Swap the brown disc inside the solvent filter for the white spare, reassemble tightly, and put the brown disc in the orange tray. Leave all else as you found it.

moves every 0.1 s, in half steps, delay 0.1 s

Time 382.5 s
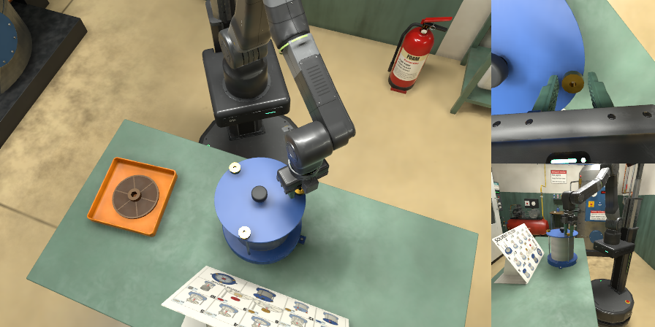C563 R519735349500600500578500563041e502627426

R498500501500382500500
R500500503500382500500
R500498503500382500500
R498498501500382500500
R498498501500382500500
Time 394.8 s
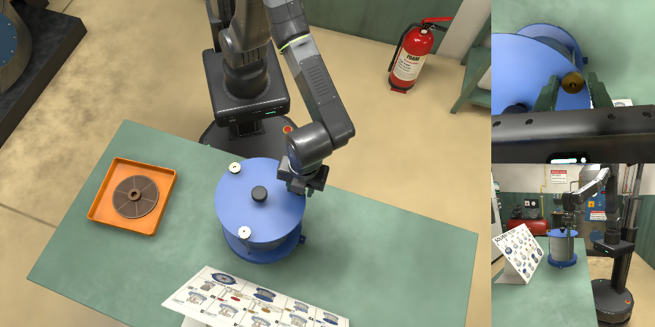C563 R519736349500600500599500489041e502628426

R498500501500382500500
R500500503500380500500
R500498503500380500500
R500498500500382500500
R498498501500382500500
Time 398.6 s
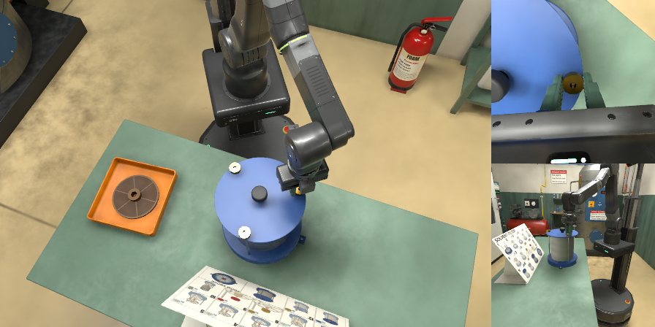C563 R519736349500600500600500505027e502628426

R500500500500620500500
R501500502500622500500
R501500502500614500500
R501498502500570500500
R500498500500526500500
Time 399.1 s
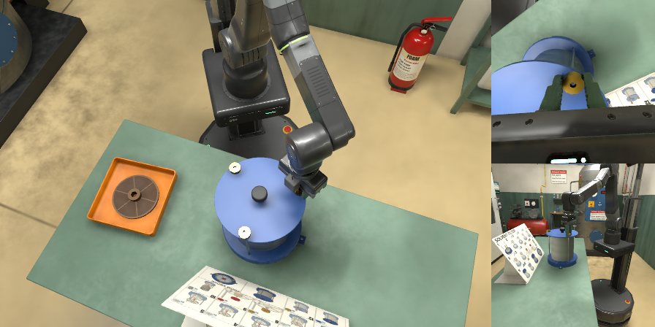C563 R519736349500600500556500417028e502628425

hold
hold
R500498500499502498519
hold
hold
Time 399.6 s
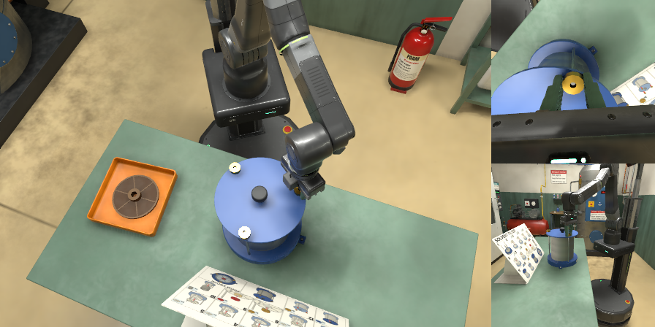C563 R519736349500600500553500415028e502628425

hold
hold
hold
R498496504
R498474504500498500500
R494450499500488500500
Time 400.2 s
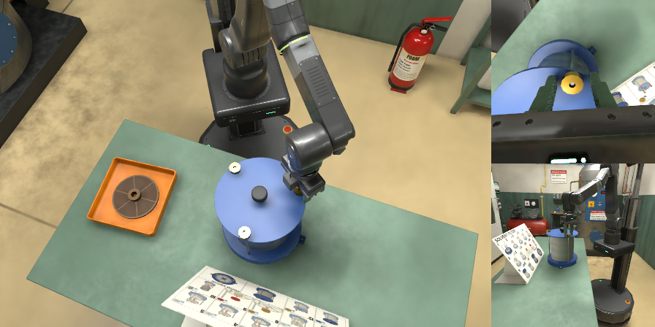C563 R519735349500600500552500415047e502627426

R480432487500454500500
R460428470500422500500
R432444451500408500500
R412464434500406500500
R401474427500406500500
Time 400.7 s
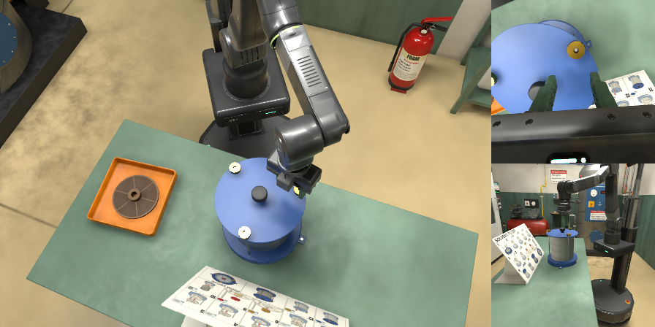C563 R508719341501600500591500458047e496627425

R401480427500406500500
R410494435498404501500
R425514444498404501500
R455548467498410501500
R483574488498422501500
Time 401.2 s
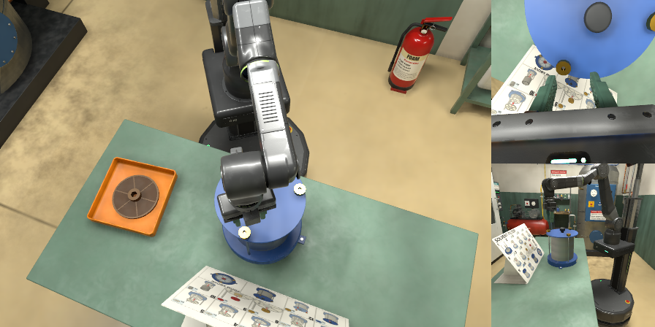C563 R485719322501600500590499544047e490634410

R498570501498452501500
R501550504498480501500
R500536503500494500500
R501530502500498500467
R501516502
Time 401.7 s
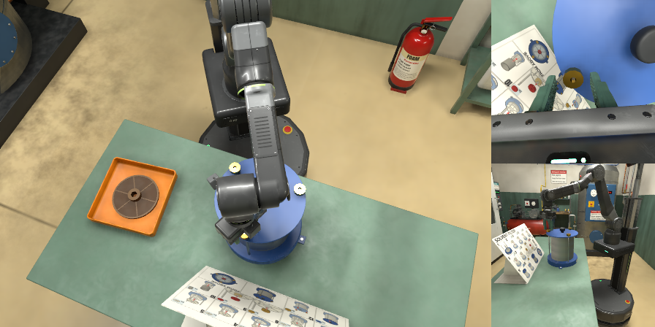C563 R484734322500600500572499569047e491637405

hold
R500498503
hold
hold
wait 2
R500500503500544500500
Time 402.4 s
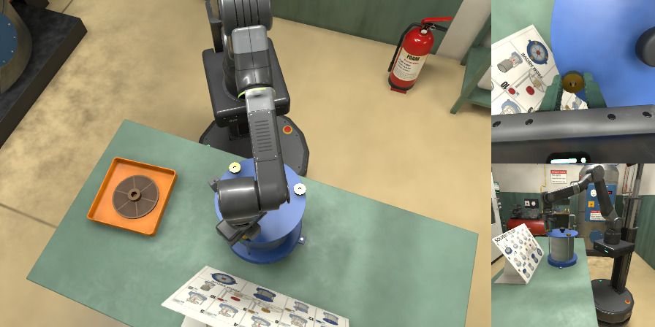C563 R484736322500600500572500569029e491637405

R500500503500588500500
R500500503500602500500
R500500503500604500500
R500500503500604500500
R501500502500604500500
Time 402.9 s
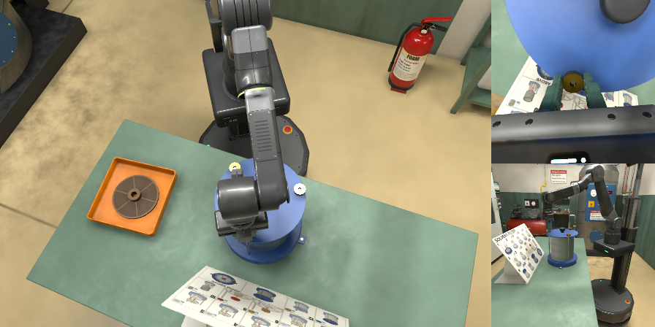C563 R484736322500600500600500495029e491637405

R501500502500604500500
R501500502500606500500
R501500502500606500500
R501500502500604500500
R501500502500604500500
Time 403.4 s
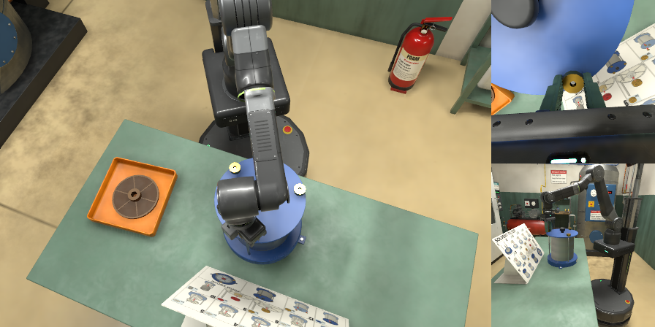C563 R484736322500600500553500415027e491637405

R501500502500600500500
R501500502500564500500
R501500502500526500500
hold
hold
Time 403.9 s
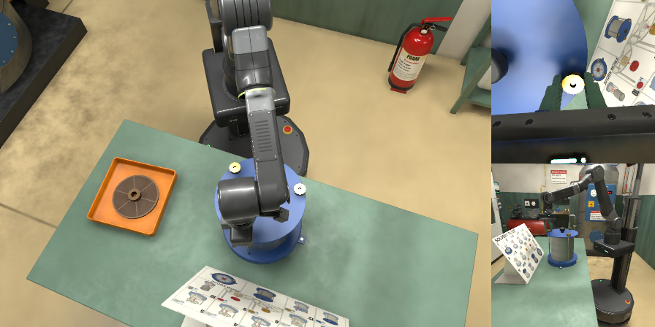C563 R484736322500600500499500400029e491637405

R500500500498502501518
hold
hold
hold
hold
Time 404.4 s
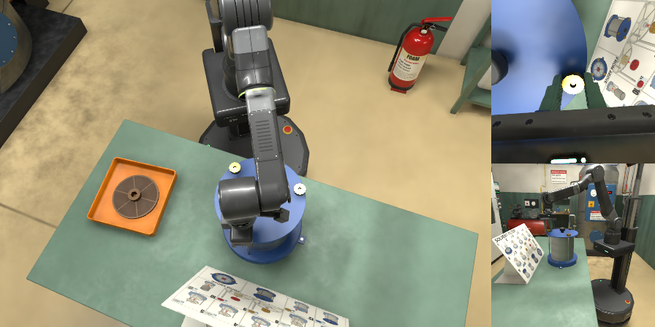C563 R484736322500600500499500400045e491637405

hold
R500494503
R500476503
R500456507500500500515
R500440530
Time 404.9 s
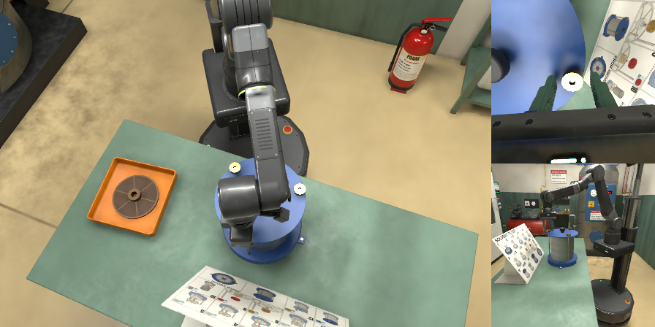C563 R484731322500600500498500400047e491636407

R500432556500500500530
R499430578
R501434590500500500515
R502436594
R502436594502500499513
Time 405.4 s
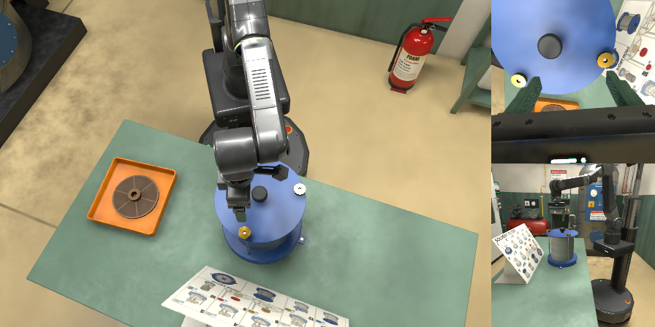C563 R484714342500600499498499400091e489624430

R501440590
R500446583502500499506
R501458564
R500472543
R500486520501500502500
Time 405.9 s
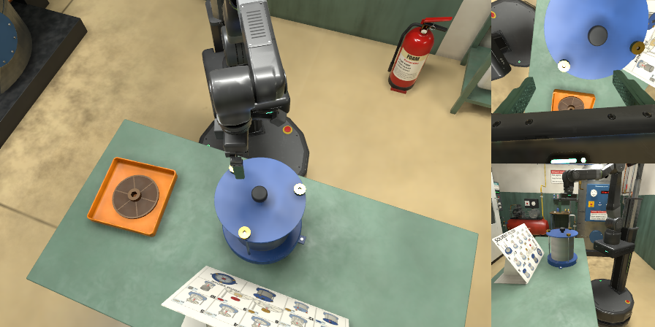C563 R484701361500600500498500400110e486619451

hold
hold
hold
R500508480500494500493
R500518457500490500480
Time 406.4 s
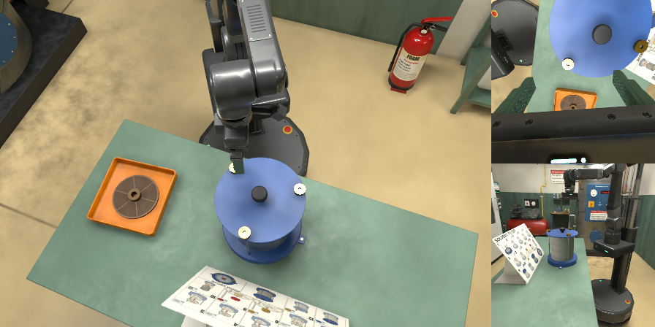C563 R484701360500600500500500400110e486619450

R500530427500484500500
R500536404500480500465
R499542393500476500500
R499544390500476500474
R500552397499476498500
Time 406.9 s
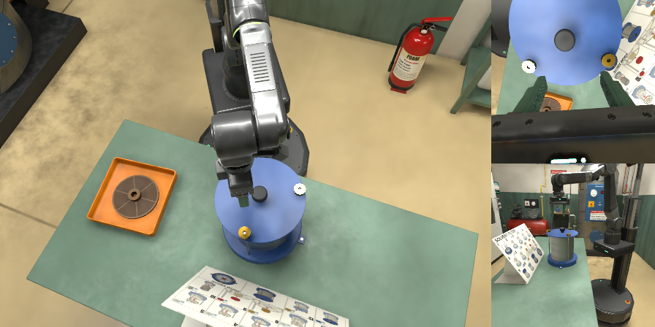C563 R484711335500600501519501402058e489627423

R501562412497474500489
R499574446497476500500
R500578480498482501500
R500562500498490501500
R501544504
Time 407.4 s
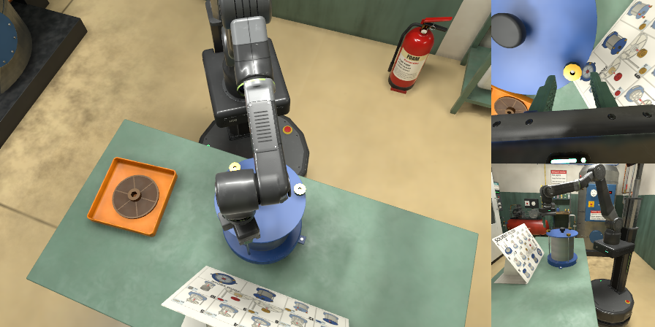C563 R484730322500600500536501407047e491636407

R500532503499498498500
R501526502499498498467
R501516502500500500500
hold
R500498503
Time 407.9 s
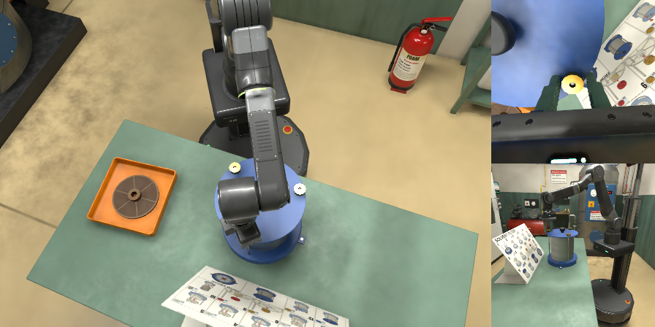C563 R484736322500600500537500407027e491637405

hold
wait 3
R500498500500536500500
R500498500500570500500
R501498502498586501500
R501498502498590501500
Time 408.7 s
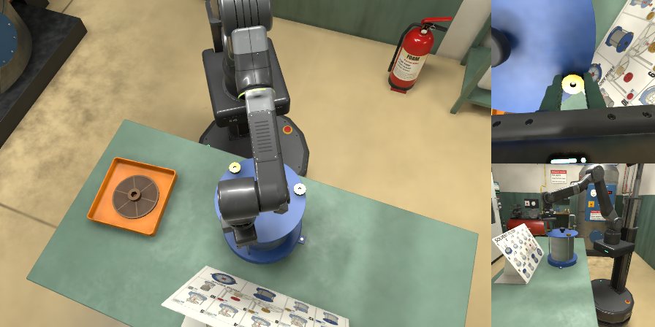C563 R484736322500600501507501400029e491637405

R501498502500590500500
R498498501499582498500
R498498501497550500500
hold
R501498502500506500500
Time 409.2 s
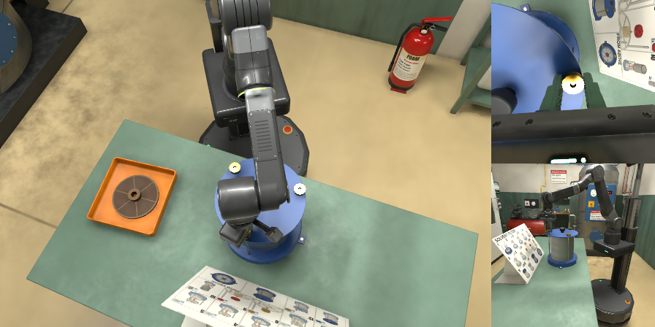C563 R484736322500600500447500415028e491637405

hold
hold
R501498502500504500519
hold
hold
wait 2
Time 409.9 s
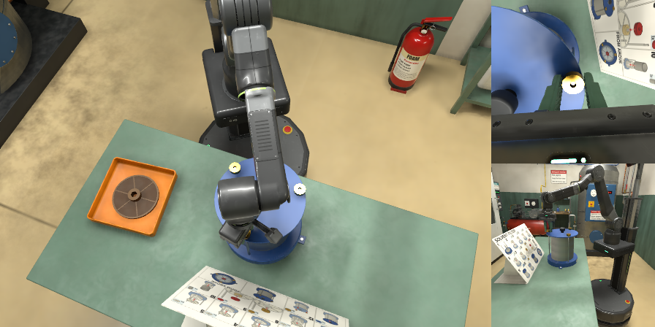C563 R484736322500600500446500416047e491637405

hold
R500494503
R500478503
R499458506500500500515
R499442528
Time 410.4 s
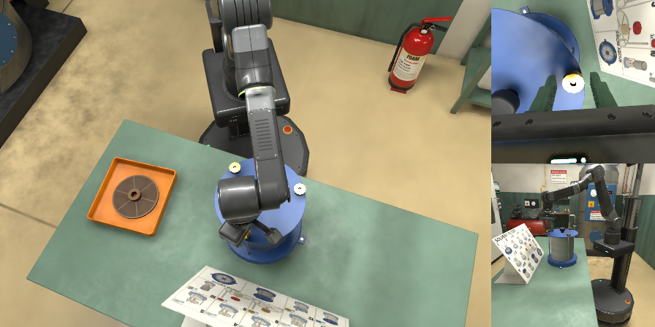C563 R484733322500600500446500416047e491636407

R500432556500500500530
R501430580
R501432590500500500530
R502436594
R502438594501500502513
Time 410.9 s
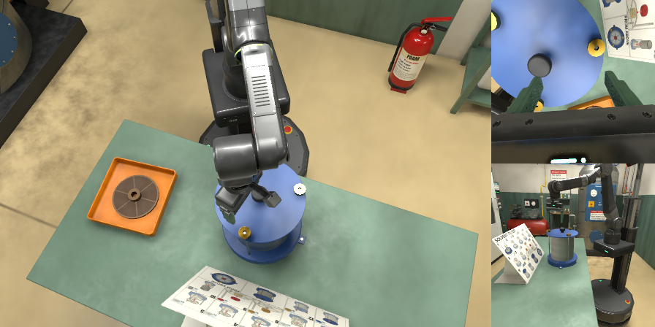C563 R484715340500600499446499416092e489624430

R501440590
R500444583502500499505
R500458563
R500472543
R501488522
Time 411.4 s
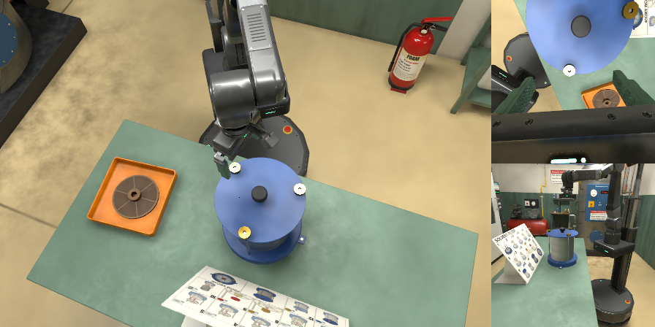C563 R484701360500600499445500416110e486619451

R500496507
hold
hold
hold
hold
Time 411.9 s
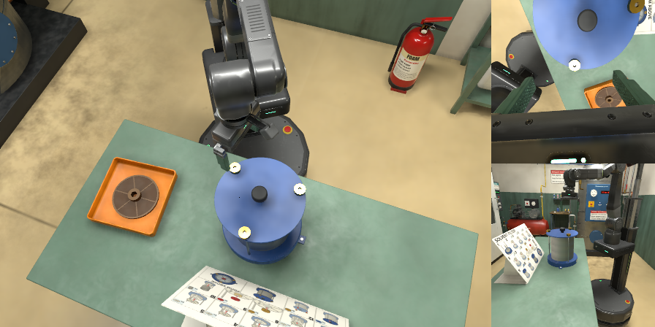C563 R484701362500600500446500416110e486619452

hold
hold
hold
hold
hold
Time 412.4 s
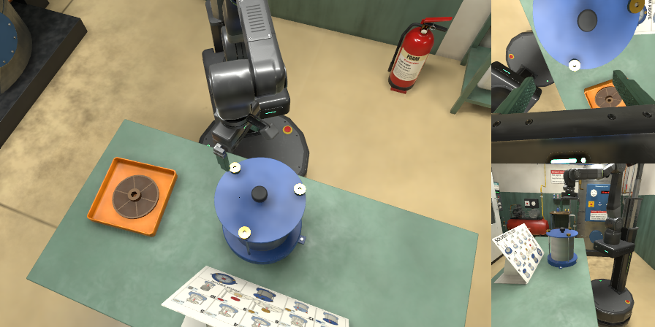C563 R484701362500600500446500416110e486619452

hold
hold
hold
hold
hold
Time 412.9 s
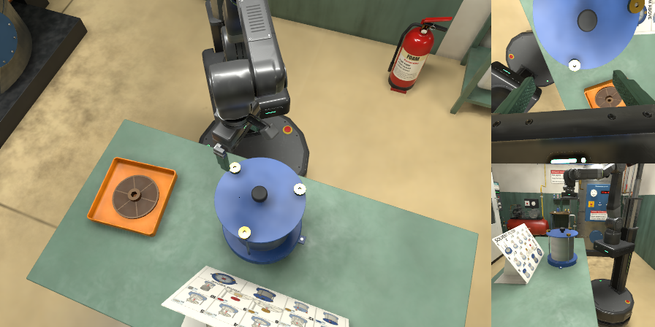C563 R484701362500600500446500416110e486619452

done
